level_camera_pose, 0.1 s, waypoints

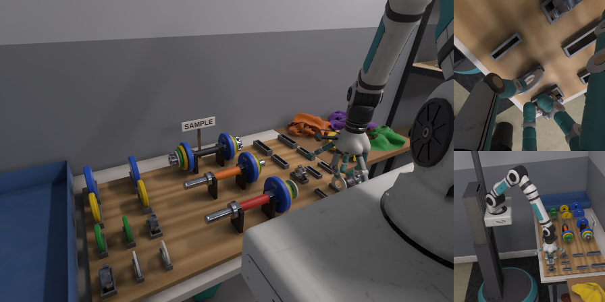R 370 468 683, 0 100 0, 88 0 47, 23, tips 0 -20 146, 111 -36 131, 11 16 146, -11 16 147, -113 -37 129. Base. Camera 561, 1 50 87, 100 -1 0
R592617421500600500588500547023t500500500i500500500m500500500r500500500l500500500 B500500500

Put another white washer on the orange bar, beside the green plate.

R592618421498600499588502547015t500505500i502500498m498496500r503496500 B500500499
